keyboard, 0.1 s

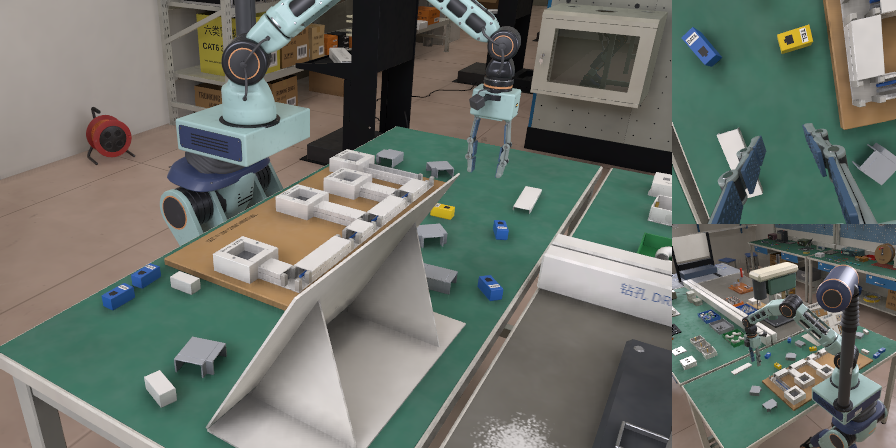R 363 520 1366, -2 100 0, -88 -1 48, 55. Base. Camera 613, 1 45 89, 100 -2 0

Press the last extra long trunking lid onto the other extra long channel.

> d23 f1 q1
